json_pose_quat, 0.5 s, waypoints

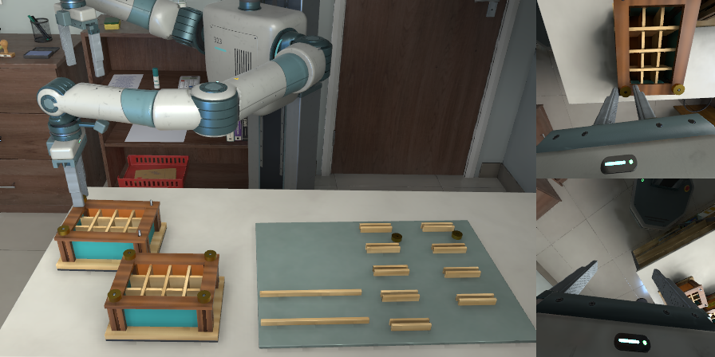R 453 -272 310, 0 0 -100, 0 100 0, 128. L 691 6 109, 0 0 -100, 71 70 0, 34. Base. Camera 1204 1005 801, -66 -53 -52, -63 77 1
{"right": {"position": [0.453, -0.272, 0.310], "rotation": [0.001, 0.000, -1.000, 0.000], "gripper": 0.128}, "left": {"position": [0.691, 0.006, 0.109], "rotation": [0.001, 0.386, 0.923, 0.001], "gripper": 0.034}, "base": [0.000, 0.000, 0.000]}

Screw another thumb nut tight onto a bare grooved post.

{"left": {"position": [0.690, 0.008, 0.109], "rotation": [-0.001, -0.132, 0.991, 0.003]}}
